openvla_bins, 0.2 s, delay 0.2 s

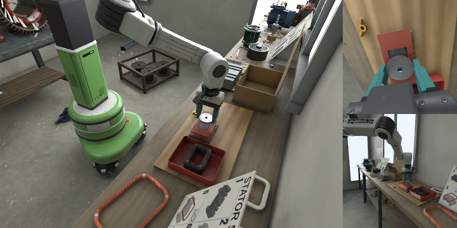R 141 12 814, -1 76 65, 88 32 -35, 55. Base. Camera 636, 1 -76 -65

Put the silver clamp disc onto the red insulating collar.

127 131 131 128 128 128 124 128 128 128
